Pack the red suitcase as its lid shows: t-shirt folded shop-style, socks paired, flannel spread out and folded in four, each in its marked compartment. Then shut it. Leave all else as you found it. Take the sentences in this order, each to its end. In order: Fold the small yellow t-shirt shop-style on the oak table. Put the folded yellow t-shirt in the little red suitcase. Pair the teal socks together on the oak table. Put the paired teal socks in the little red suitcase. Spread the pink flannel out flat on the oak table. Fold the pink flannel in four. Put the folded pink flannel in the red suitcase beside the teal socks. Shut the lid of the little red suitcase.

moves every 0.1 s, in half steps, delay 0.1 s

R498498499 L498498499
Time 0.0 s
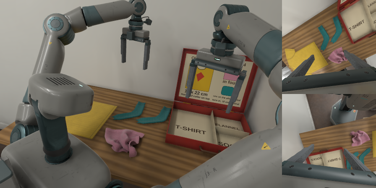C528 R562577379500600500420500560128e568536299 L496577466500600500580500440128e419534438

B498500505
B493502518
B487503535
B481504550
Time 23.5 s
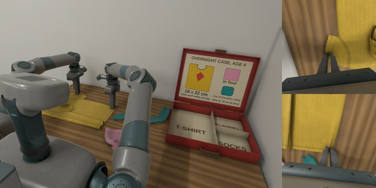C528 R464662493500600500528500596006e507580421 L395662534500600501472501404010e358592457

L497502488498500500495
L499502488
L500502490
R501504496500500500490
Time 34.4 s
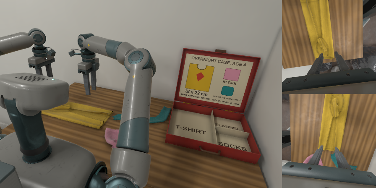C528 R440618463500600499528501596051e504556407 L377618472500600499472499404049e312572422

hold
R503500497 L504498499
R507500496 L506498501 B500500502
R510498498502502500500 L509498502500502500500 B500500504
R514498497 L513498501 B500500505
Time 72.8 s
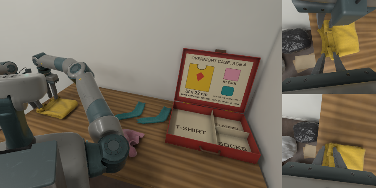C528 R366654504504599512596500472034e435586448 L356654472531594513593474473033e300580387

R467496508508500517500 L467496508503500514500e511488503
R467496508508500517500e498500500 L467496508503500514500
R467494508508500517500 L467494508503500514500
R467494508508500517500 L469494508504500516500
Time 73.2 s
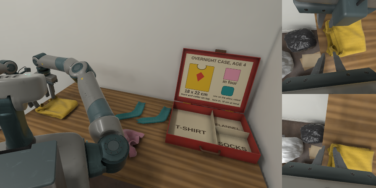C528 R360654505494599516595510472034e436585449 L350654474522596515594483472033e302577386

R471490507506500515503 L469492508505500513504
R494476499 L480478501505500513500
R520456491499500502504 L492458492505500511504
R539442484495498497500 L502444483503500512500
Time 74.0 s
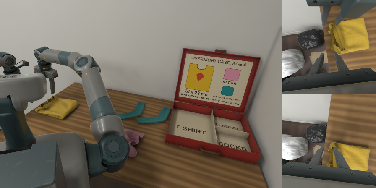C528 R361643504488598516595516472045e443578449 L345643473508598519596497472044e304567382

R583434459487500491503 L548434443495500505504
R599430449485498489500 L565432430493500504500e525448475
R604430446483498488500 L570430425492500502500e529446474
R602432446483498488500 L570432423492500502500
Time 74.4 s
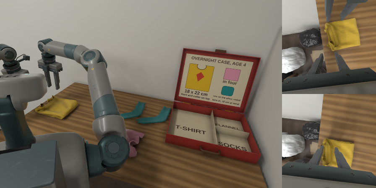C528 R374631498493599510595510472048e452569448 L351632465505598518596500472048e307559378

R595436450485500487500 L565436428492500502500
R565456463 L545456450
R534476479495500495503 L524476473
R511494493
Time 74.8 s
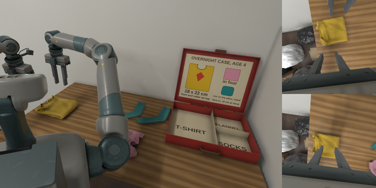C528 R390621490499600501596501472048e464562447 L362621453503599514596501472048e311551373

L500500498
hold
hold
hold
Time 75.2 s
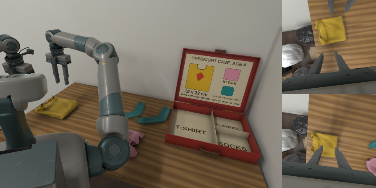C528 R391620489500600500596500472051e465561447 L363620452504599513596500472048e312550373

hold
hold
R500498500
hold
hold
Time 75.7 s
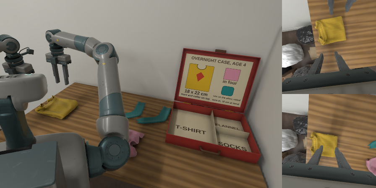C528 R391620489500600500596500472051e465561447 L363620452504599513596500472048e312550373

hold
R510508489502500508500
R518518481504500517500
R528528472506500523500
R531534468506500525500e607498509
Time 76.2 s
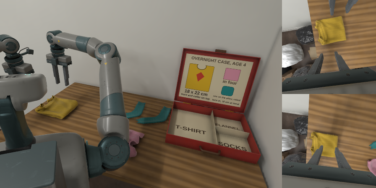C528 R392622488496600501596504472051e470561448 L363620452504599513596500472048e312550373

R530542464506500525500
R530548464506500525503
R527552467506500525500
R523554470506500525500
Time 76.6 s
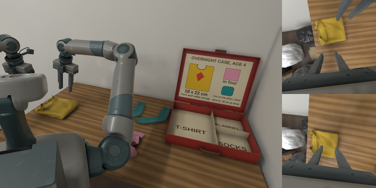C528 R397629483481598506594519472054e489561449 L363620452504599513596500472048e312550373

R517558475506500523500
R510560481506500523500
R503560487506500523500
R500560490506500525503
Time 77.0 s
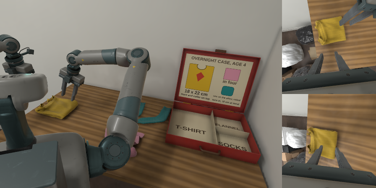C528 R400639479467594510590534473054e504566450 L363620452504599513596500472048e312550373

R500560490506500523500
R500556492505500521500
R499550494
R499542496501498506503e502520508
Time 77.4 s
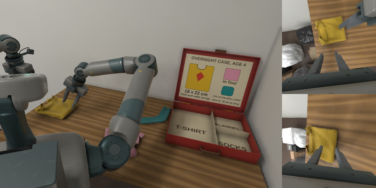C528 R400651477453587514584549475054e514575452 L363620452504599513596500472048e312550373

R493532498500498502503e490512509
R489524499
R488514501
R488506501
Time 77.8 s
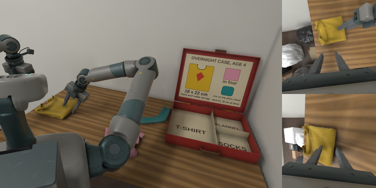C528 R399657477452587514583550476057e512576453 L363620452504599513596500472048e312550373

R488500503
R488500503
R490500502
hold
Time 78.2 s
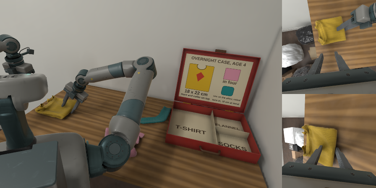C528 R397657478452587514583550476057e510576454 L363620452504599513596500472048e312550373

R498500499500500500497
R498500499500500500508
hold
hold
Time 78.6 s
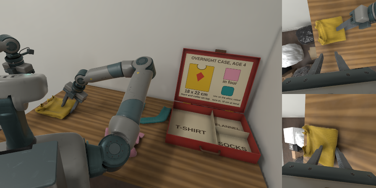C528 R397658478452587513583550476055e509576454 L363620452504599513596500472048e312550373

hold
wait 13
R503500497500500500496
R505502497500500500490
R505502497
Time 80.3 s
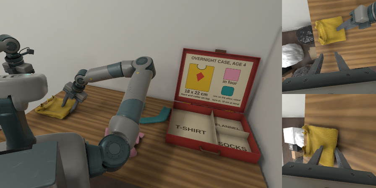C528 R397658478452587513583550476045e510576454 L363620452504599513596500472048e312550373

R503500497500500502493
R503500497
R505502497502500500497
R505502497
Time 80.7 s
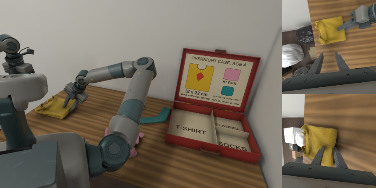C528 R398658478452587514583550476035e511577454 L363620452504599513596500472048e312550373

R503502497500500500493
R503502497
R505502497500500500497
hold
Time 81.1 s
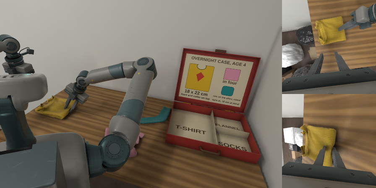C528 R398659478452587514583550476026e511577454 L363620452504599513596500472048e312550373

R505500497500500500493
R503502497
R505502497500500500496
R505502497
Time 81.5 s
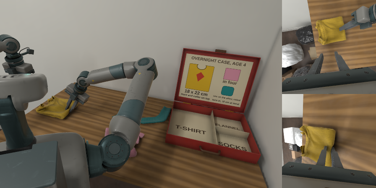C528 R399660478452587514583550476015e512577454 L363620452504599513596500472048e312550373

R505502497500500500493
R505502497500500500493
R507504496
hold
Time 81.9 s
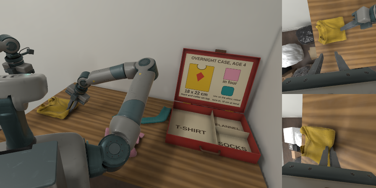C528 R400660477452586514583550476008e513578454 L363620452504599513596500472048e312550373

hold
hold
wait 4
R498490499499500494500
R496480499498500490500
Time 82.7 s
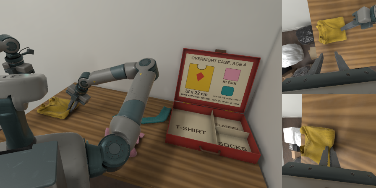C528 R400660477452586514583550476008e513578453 L363620452504599513596500472048e312550373

R494468499497500488500
R492462500497500488500
R492456502497500488500
R492452502497500488500
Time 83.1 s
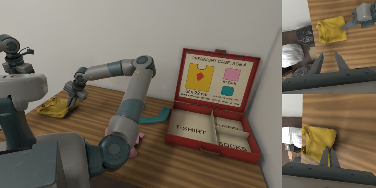C528 R399655478458590512587543475008e508574453 L363620452504599513596500472048e312550373

R492448502497500488500
R494446501497500488500
R494444501497500488500
R496442501497500488500
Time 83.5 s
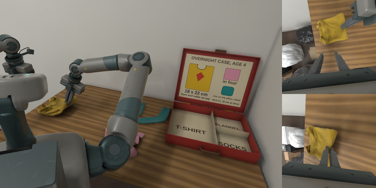C528 R398647478464593510589537474008e505570452 L363620452504599513596500472048e312550373

R496440501497500488500
R497438503497502488500e464470488
R497436503497500488500e462468487
R497436503497500488500
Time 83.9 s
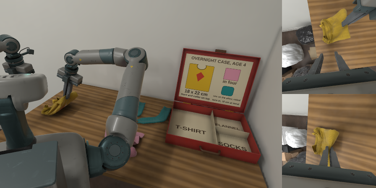C528 R397636479471595508591530473008e500565450 L363620452504599513596500472048e312550373

R498436500497500488500
R499436502497500488500
R500438502497500488500
R500438502497500488500
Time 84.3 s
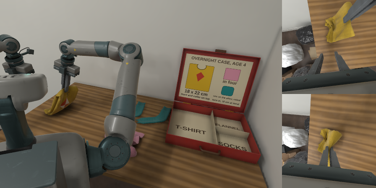C528 R397624480479597506594522473007e492559447 L363620452504599513596500472048e312550373

R502438500497500488500
R506440501497500488500
R508444498497500486500
R512446499497500486500
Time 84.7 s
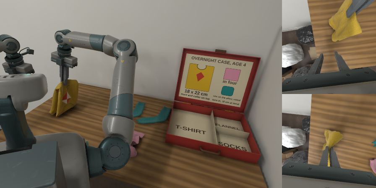C528 R398614480486599504595515472007e486555445 L363620452504599513596500472048e312550373

R512448497497500488500
R516450498497500488500
R516456496497500488500
R516460496497500488500
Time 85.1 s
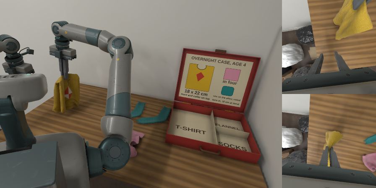C528 R400606480493600502596507472007e481552442 L363620452504599513596500472048e312550373

R514464497497500488500
R512468497497500488500
R510478498
hold
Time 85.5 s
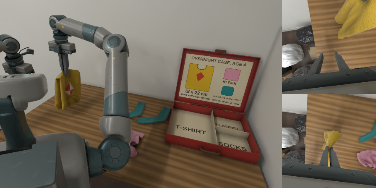C528 R402600480499600500596501472007e476550441 L363620452504599513596500472048e312550373

hold
hold
hold
hold
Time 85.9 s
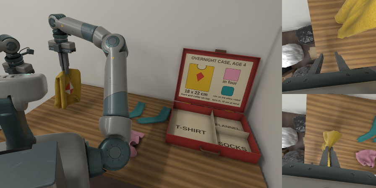C528 R402600480499600500596500472007e476550441 L363620452504599513596500472048e312550373

hold
hold
hold
hold
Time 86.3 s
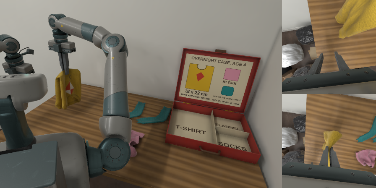C528 R402600480500600500596500472007e476550441 L363620452504599513596500472048e312550373

hold
hold
hold
hold
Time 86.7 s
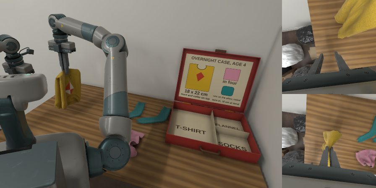C528 R402600480499600500596500472007e476550441 L363620452504599513596500472048e312550373

hold
hold
hold
hold
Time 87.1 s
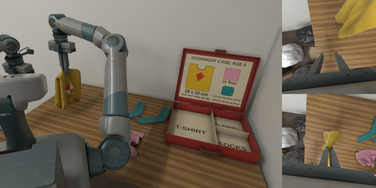C528 R402600480499600500596500472007e476550441 L363620452504599513596500472048e312550373

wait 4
R508490498500492500500
R514482499500484500500
R521472501500478500500
R525468500500476500500
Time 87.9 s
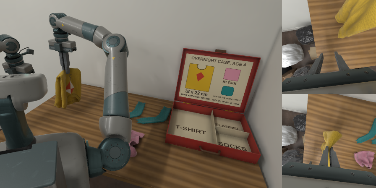C528 R403598480500600500597500478007e477550441 L363620452504599513596500472048e312550373

R529464501500476500500
R531462501500476500500
R533462500500476500500
R531462501500478500500
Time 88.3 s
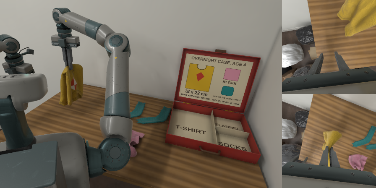C528 R409592480500600499600500494007e480549440 L363620452504599513596500472048e312550373

R531462501502478500500
R529464501501476498500
R527468500500476498500
R520474499500478500500
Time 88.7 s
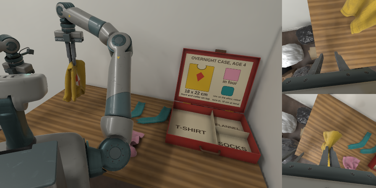C528 R414586481500600500600500508007e482548439 L363620452504599513596500472048e312550373

R512482499500484500500
hold
R503496497
Re495498497
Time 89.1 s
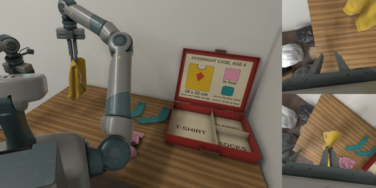C528 R415584481500600500599500515007e482548439 L363620452504599513596500472048e312550373

hold
hold
hold
hold
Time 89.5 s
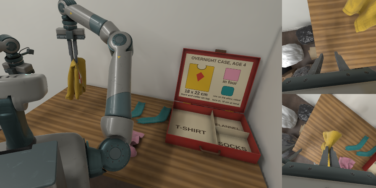C528 R416584481500600500599500515007e483547438 L363620452504599513596500472048e312550373

hold
hold
hold
hold
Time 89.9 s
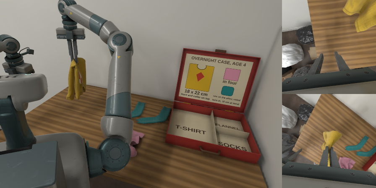C528 R416584481500600500599500515007e482547438 L363620452504599513596500472048e312550373

B500500494
B500500483
B500500469
B500500457
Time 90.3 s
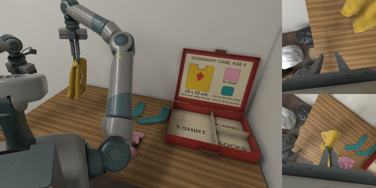C528 R421584481500600500599500512007e485547437 L367620454504599513595500469048e313550376

B500500446
B500500437
B500500430
B500500425
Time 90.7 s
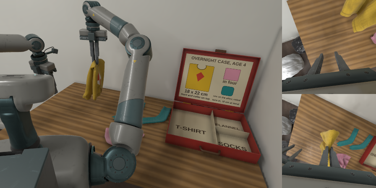C528 R448584482500600500600500495007e502547428 L390620464507599512588500453048e322550393

B500500423
B500500424
B500500427
B500500432
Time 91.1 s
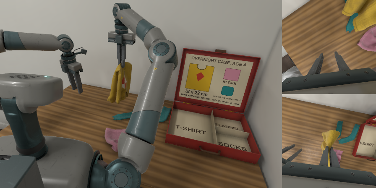C528 R488584473500600500595500470007e529547405 L427620470509599510574500433048e347550422

B500500440
B500500450
B500500462
B500500475
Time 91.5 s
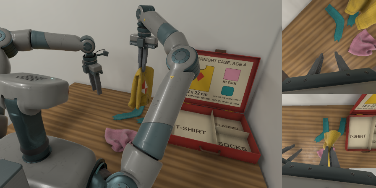C528 R509584464500600500590500457007e539547392 L449620469510599509564500423048e360550432

B500500488
hold
hold
hold
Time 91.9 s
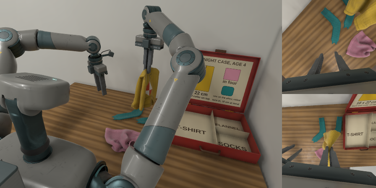C528 R513584461500600500589500454007e542547387 L453620469511599509561500421048e365550435

R500498498
hold
hold
hold
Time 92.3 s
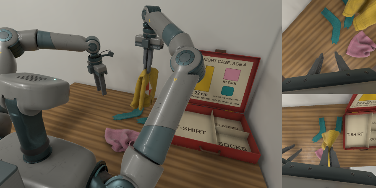C528 R513584461500600500589500454007e542547388 L453620469511599509561500421048e365550435

hold
hold
hold
hold
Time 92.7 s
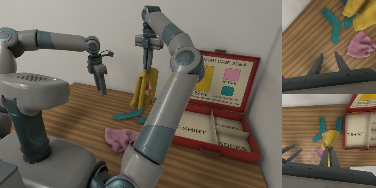C528 R513584461500600500589500454007e542547388 L453620469511599509561500421048e365550435

hold
hold
hold
hold
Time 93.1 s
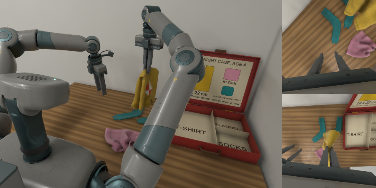C528 R513584461500600500589500454007e542547388 L453620469511599509561500421048e365550435

hold
hold
hold
hold
